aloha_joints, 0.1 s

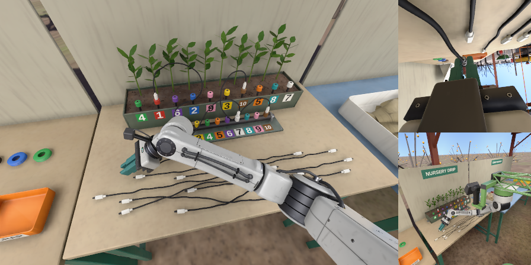R joints 24 44 -77 96 74 -59 141, 816 353 49, -3 80 -60, -100 -6 -3, 11. Torso joints 459. Base. Head -12 50. Camera 518 179 535, 63 -13 -77, -21 -98 0
[0.422, 0.775, -1.336, 1.684, 1.286, -1.026, 2.466, 0.12, 0.459, 0.000, 0.000, 0.000, -0.209, 0.872]

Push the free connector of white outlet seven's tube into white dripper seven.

[0.514, 0.851, -1.362, 1.797, 1.317, -1.139, 2.446, 0.00, 0.459, 0.000, 0.000, 0.001, -0.208, 0.872]
